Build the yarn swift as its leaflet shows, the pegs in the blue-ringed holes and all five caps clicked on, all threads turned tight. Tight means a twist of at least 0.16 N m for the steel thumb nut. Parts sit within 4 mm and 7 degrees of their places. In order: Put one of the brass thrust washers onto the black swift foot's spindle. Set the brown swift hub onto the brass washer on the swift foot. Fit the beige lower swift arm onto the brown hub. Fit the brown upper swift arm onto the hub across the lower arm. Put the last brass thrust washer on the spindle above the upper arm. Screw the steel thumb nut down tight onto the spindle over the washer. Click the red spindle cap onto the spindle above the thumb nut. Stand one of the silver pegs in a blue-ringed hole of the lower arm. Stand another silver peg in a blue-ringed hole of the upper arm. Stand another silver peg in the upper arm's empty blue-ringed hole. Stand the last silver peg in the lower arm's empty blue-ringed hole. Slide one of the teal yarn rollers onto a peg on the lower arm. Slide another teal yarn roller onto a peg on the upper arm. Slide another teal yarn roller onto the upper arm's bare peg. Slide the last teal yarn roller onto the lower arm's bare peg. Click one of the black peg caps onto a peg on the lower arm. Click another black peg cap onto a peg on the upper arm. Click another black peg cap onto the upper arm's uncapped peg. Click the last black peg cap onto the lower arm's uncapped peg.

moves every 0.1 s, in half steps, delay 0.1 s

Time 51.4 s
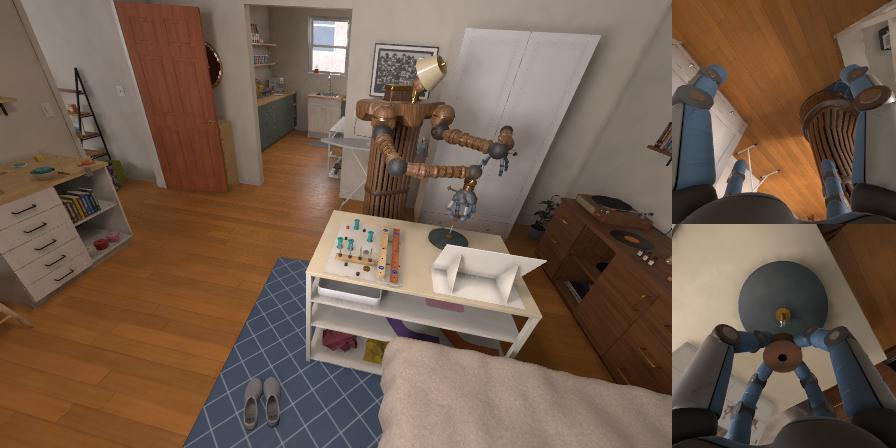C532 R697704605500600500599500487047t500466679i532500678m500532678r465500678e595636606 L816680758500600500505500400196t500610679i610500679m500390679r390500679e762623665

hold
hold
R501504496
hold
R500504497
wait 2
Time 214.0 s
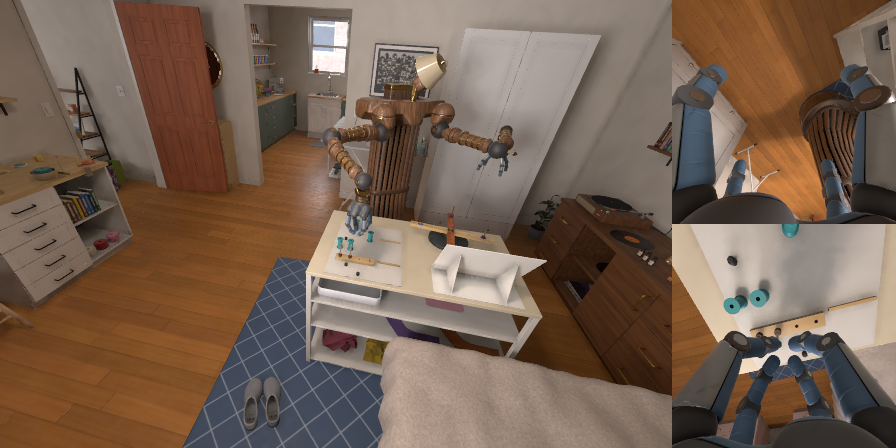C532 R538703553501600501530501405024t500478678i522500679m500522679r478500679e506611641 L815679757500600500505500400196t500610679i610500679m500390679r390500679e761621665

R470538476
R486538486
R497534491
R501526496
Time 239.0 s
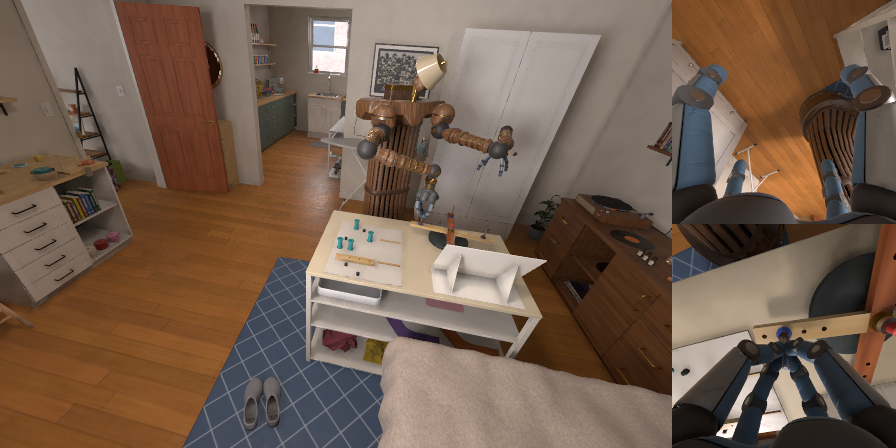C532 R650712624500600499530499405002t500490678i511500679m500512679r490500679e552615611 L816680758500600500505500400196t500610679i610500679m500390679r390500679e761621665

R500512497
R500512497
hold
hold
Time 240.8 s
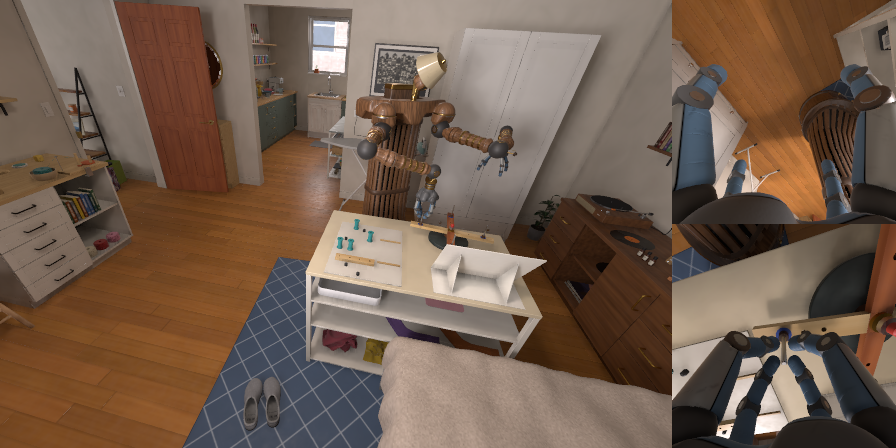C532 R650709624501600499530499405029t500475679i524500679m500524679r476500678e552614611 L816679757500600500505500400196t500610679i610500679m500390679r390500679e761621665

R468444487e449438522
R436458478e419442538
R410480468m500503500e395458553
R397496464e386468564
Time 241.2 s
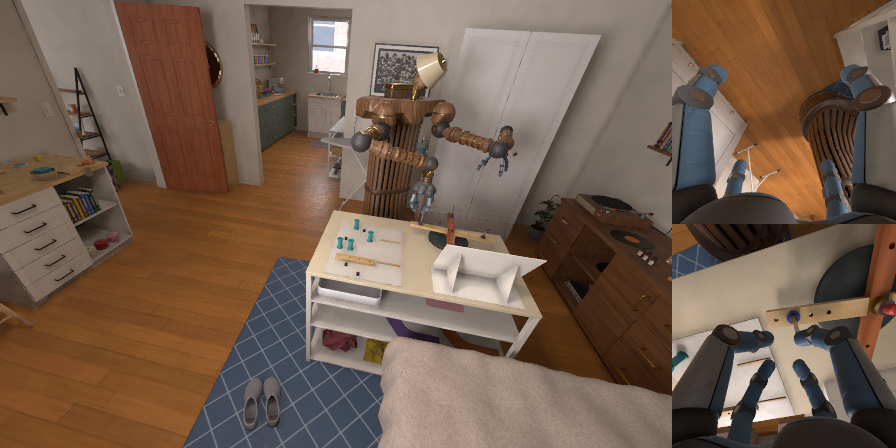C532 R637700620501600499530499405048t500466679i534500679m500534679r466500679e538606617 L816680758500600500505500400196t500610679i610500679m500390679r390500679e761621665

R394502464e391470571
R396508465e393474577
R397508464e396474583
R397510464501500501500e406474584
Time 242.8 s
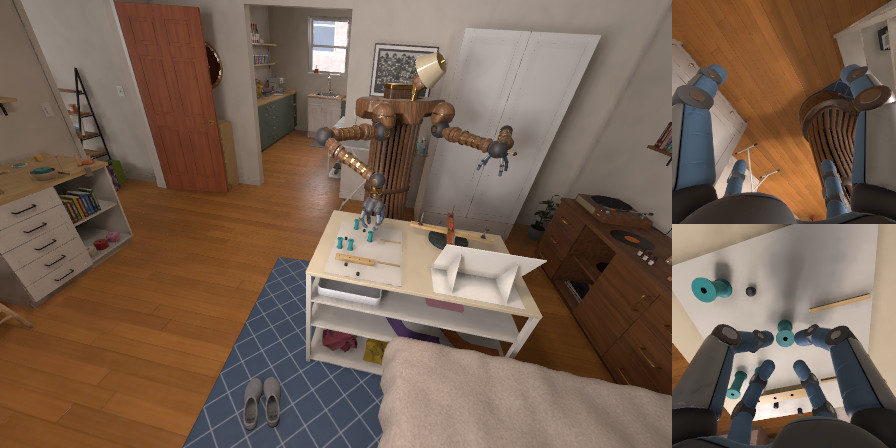C532 R568720598501600500530500405049t500466679i534500679m500534679r466500679e496613654 L815679757500600500505500400196t500610679i610500679m500390679r390500679e761621665

R501518499
R500512497
hold
hold
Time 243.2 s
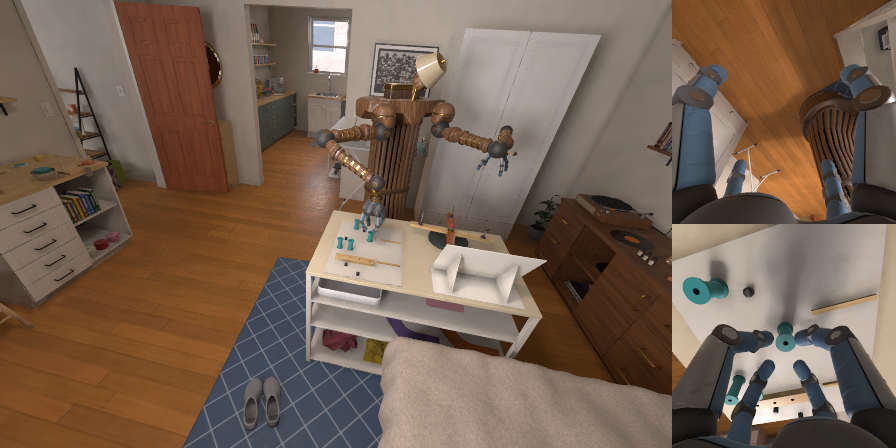C532 R567722598500600500530500405049t500466679i534500679m500534679r466500679e496615654 L815679757500600500505500400196t500610679i610500679m500390679r390500679e761621665

hold
R504514496e481484527
R504526496e486490523
R504534496
R503538497
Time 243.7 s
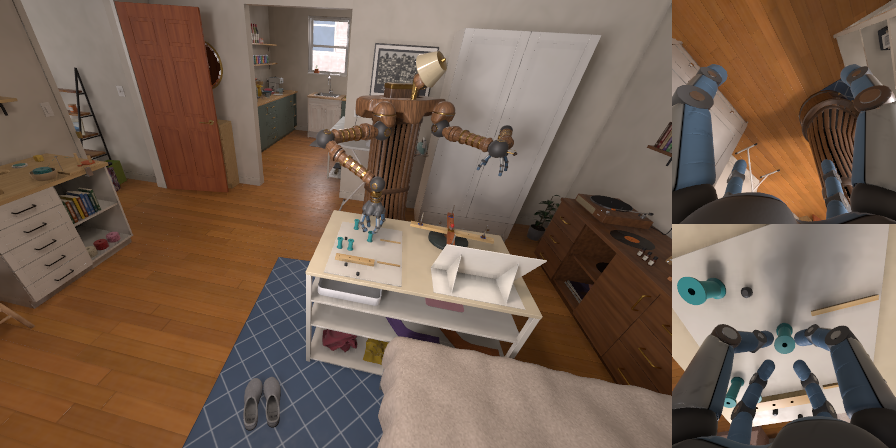C532 R568726598500600500530500405049t500466679i534500679m500534679r466500679e497617652 L815679758500600500505500400196t500610679i610500679m500390679r390500679e761621665

R501532496
R500528497
R500520497
R501516499
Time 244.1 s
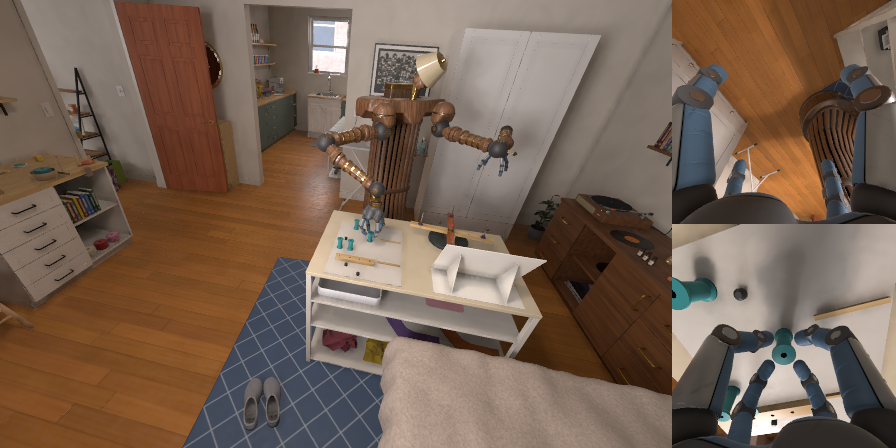C532 R568732598501600500530500405049t500466679i534500679m500534679r466500679e497621652 L815679757500600500505500400196t500610679i610500679m500390679r390500679e761620665

R501514499
R500512497
R501508496
hold
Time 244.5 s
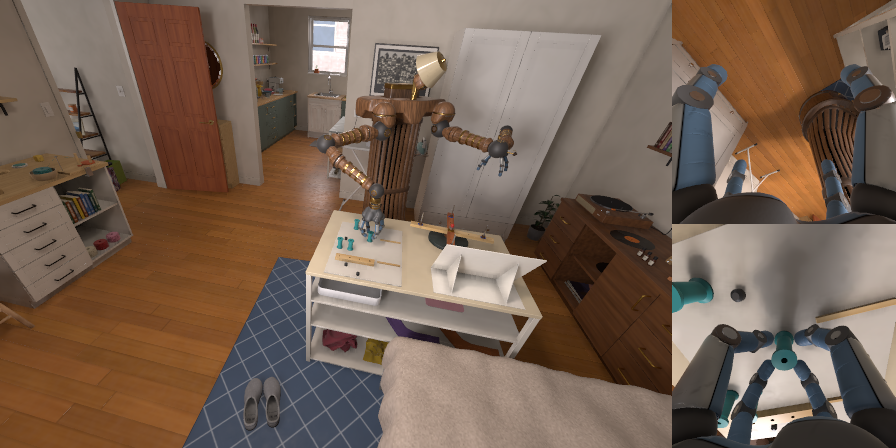C532 R568734598500600500530500405049t500466679i534500679m500534679r466500679e498622652 L815679757500600500505500400196t500610679i610500679m500390679r390500679e761620665

hold
hold
Rt500505500i495500500m500495500r504500500
hold
Rt500505500i495500500m500495500r505500500
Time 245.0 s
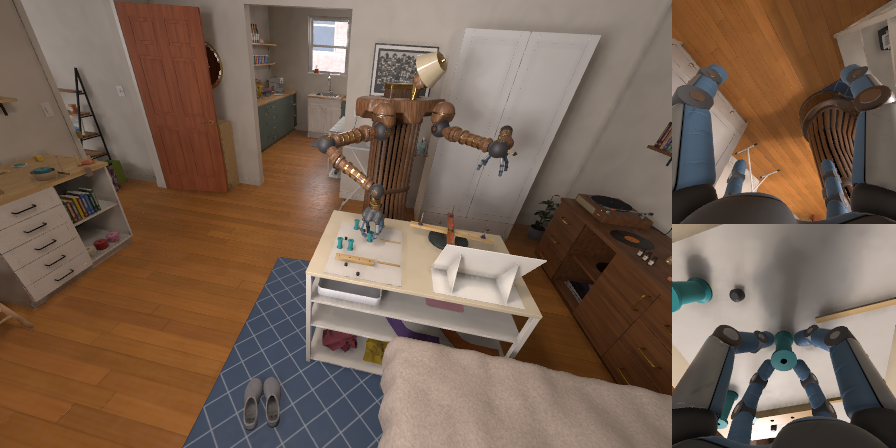C532 R568734598500600500530500405042t500470679i531500679m500531679r469500679e498622652 L815679757500600500505500400196t500610679i610500679m500390679r390500679e761620665

Rt500505500i494500500m500495500r505500500
Rt500505500i494500500m500495500r505500500
Rt500505500i494500500m500495500r505500500
Rt500505500i494500500m500495500r505500500
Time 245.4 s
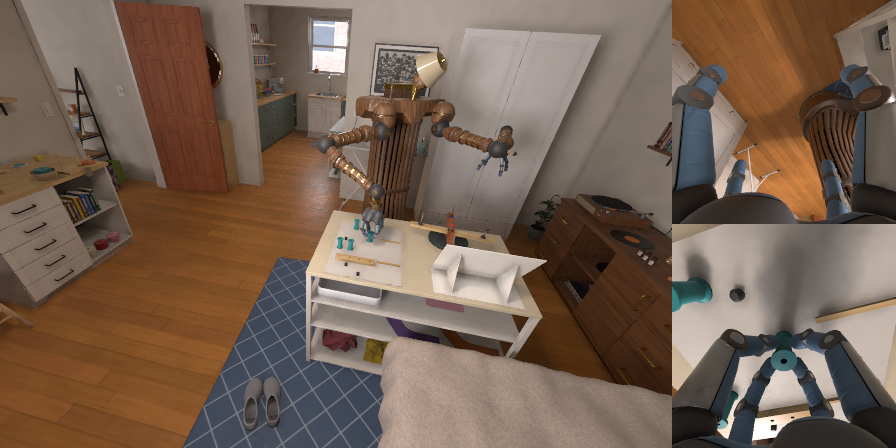C532 R568734598500600500530500405030t500476679i524500679m500526679r474500679e498622652 L815679757500600500505500400196t500610679i610500679m500390679r390500679e761621665

Rt500505500i494500500m500495500r505500500
Rt500505500i494500500m500495500r505500500
Rt500501500m500497500r505500500
Rt500503498i494500496m500495497r505500497
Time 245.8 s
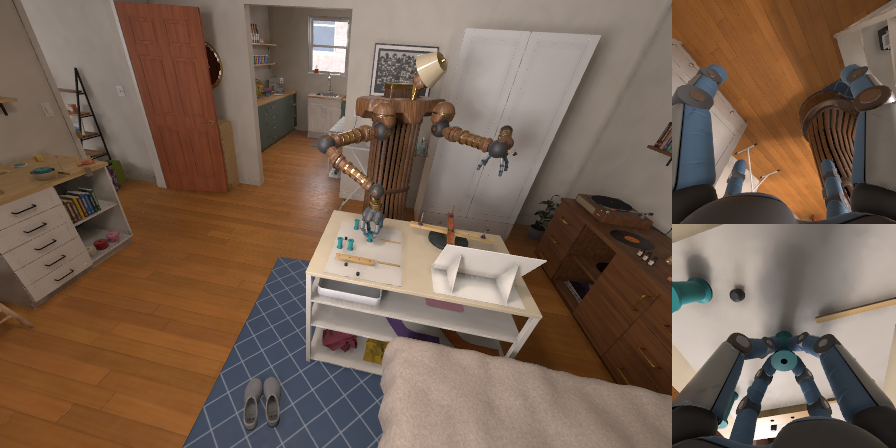C532 R568734598500600500530500405023t500479680i520500681m500522680r478500680e498622652 L815679757500600500505500400196t500610679i610500679m500390679r390500679e761620665

R500504497t500508495i487500492m500488493r511500493
Rt500512493i482500489m500482490r517500490
Rt500512494i482501490m500482490r518500490
Rt500511494
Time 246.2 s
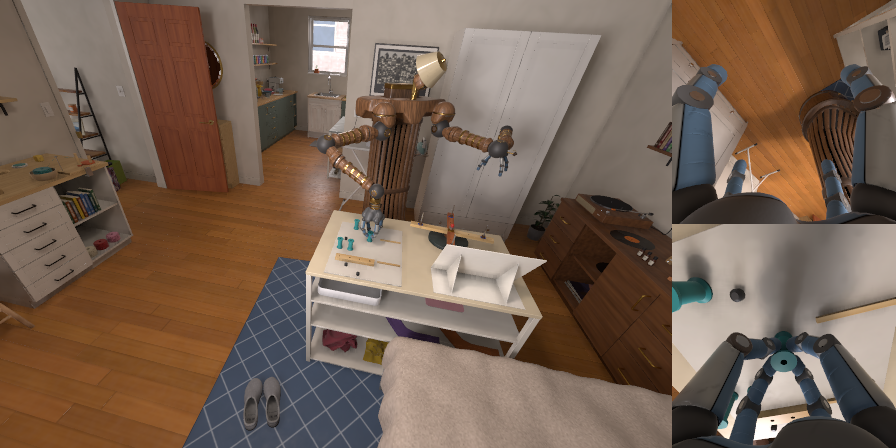C532 R568734598500600500530500405020t500481678i519499679m500521679r479500678e497622652 L815679757500600500505500400196t500610679i610500679m500390679r390500679e761621665

hold
hold
R503486497
R507468496
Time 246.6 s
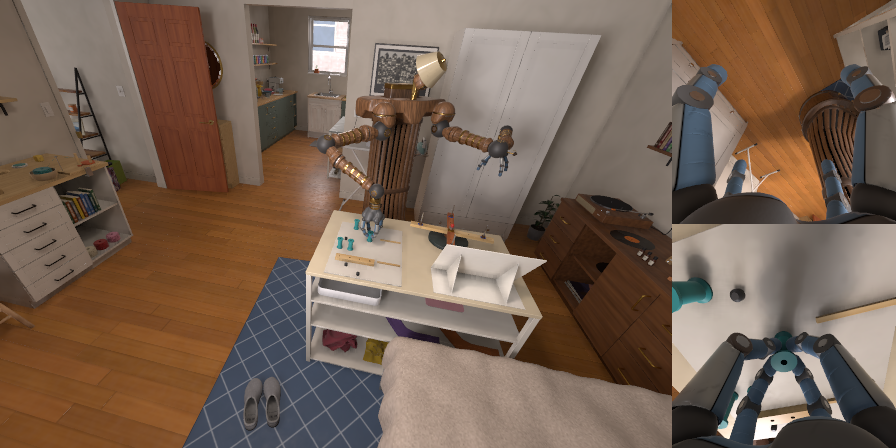C532 R568733598500600500530500405020t500481678i519499679m501521678r479501678e497621652 L815679757500600500505500400196t500610679i610500679m500390679r390500679e761621665

R524452496e486448517
R547446496
R571446495501500501500
R588450492
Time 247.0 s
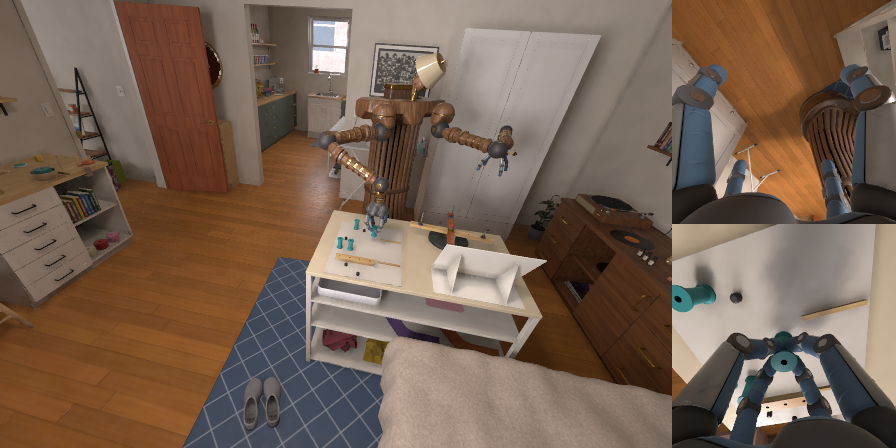C532 R577721598500600500530500405020t500481678i519499679m501521678r479501678e501615647 L815679757500600500505500400196t500610679i610500679m500390679r390500679e761621665

R596460492i483503490m498483490r517498490e524466470
R600466491e533468465
R602468492e537476463
R602472492e540476463
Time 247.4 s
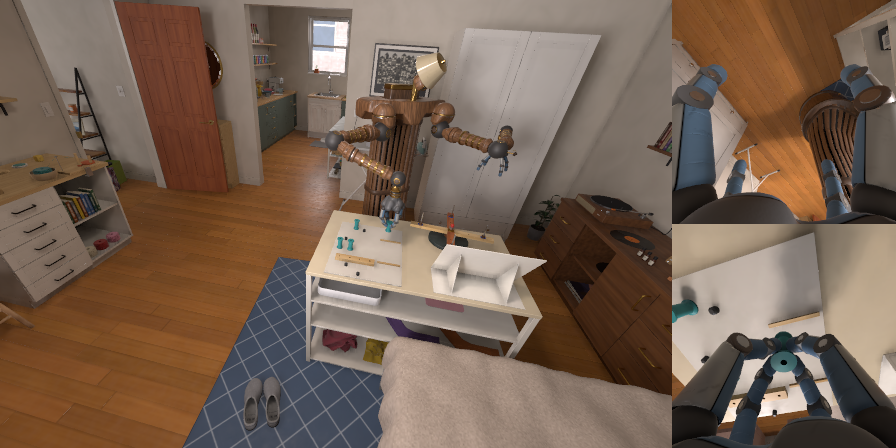C532 R599713597499600500530500405020t500481678i518499678m500521678r479500678e513612634 L815679757500600500505500400196t500610679i610500679m500390679r390500679e761621665

R603474491e543476463
R602478492e548482464
R603478491e550484465
R605478492e555478465
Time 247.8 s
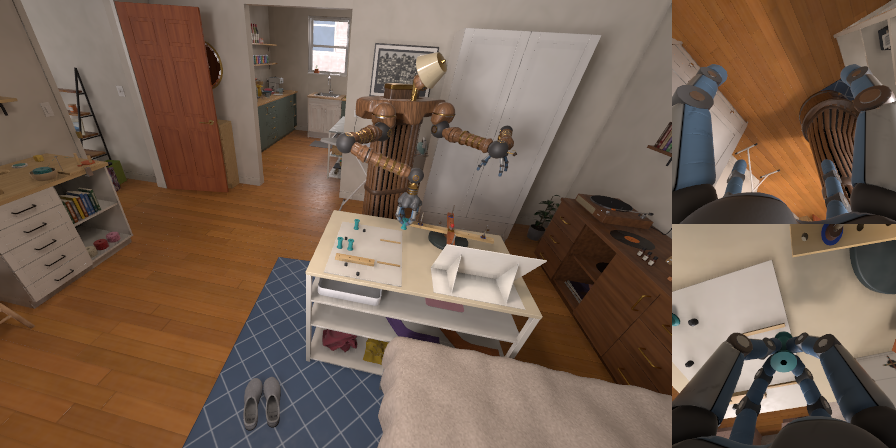C532 R621707596499600500530500405020t500481678i518500678m500521678r479499678e529612622 L815679757500600500505500400196t500610679i610500679m500390679r390500679e761621665

R605478492e555476468
R605478492e562478469
R605478492i483503491m499483491r517500491e562480472
R605478492e565478475
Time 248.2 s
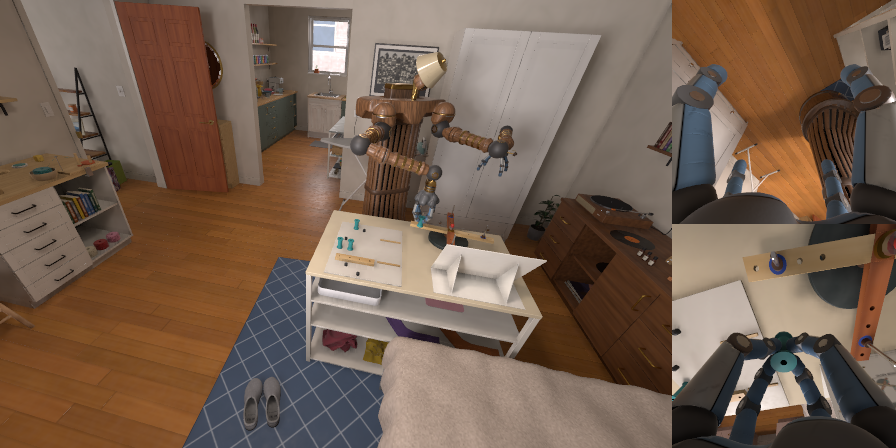C532 R644701595499600500530501405020t500481678i518500678m500521678r479499678e548611612 L815680758500600500505500400196t500610679i610500679m500390679r390500679e761621665

R603478491e568474478
R603478491e571476481
R603478491e569474485
R605480492e572474488
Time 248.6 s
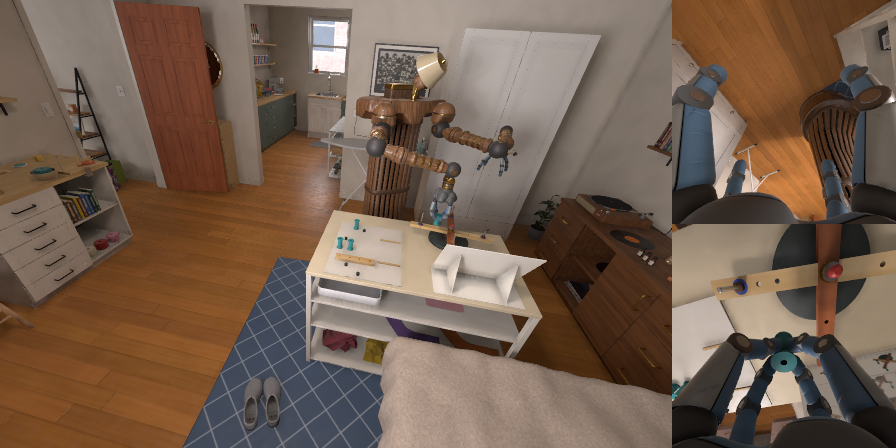C532 R667696593499600500530501405020t500481678i518500679m500521678r479500678e569610606 L816679758500600500505500400196t500610679i610500679m500390679r390500679e761621665

R605478492e578476491
R605476492e574474495
R603480491e575474499
R605480489e581474502
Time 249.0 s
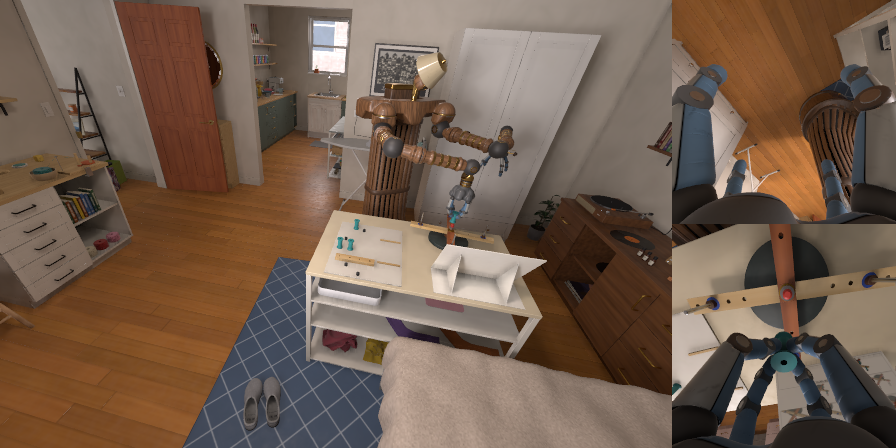C532 R689690592499600501530501405020t500481678i518500679m500521678r479500678e591609605 L816680758500600500505500400196t500610679i610500679m500390679r390500679e761621665

R603480491e579474506
R605480492r517501491e578476510
R603484491e576478515
R599486489e576480517
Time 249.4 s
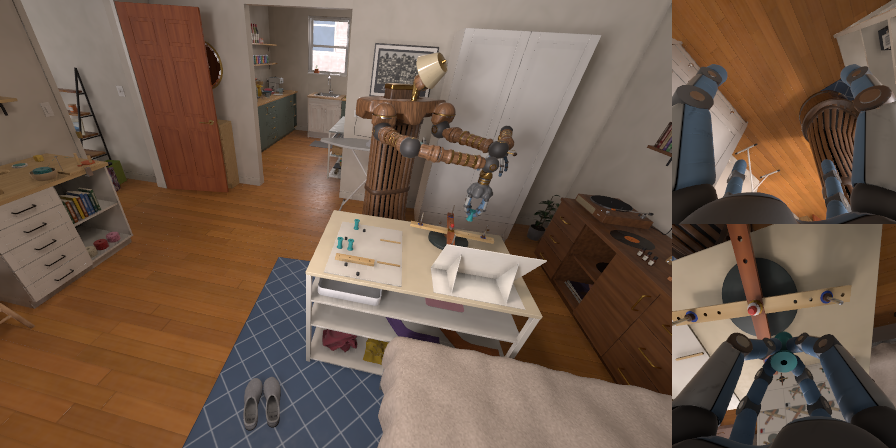C532 R712685592499600501530501405020t500482678i518500679m500521678r479500678e614609607 L816680758500600500505500400196t500610679i610500679m500390679r390500679e761621665

R592492491e568478520
R583496491
R572502491
R559510492
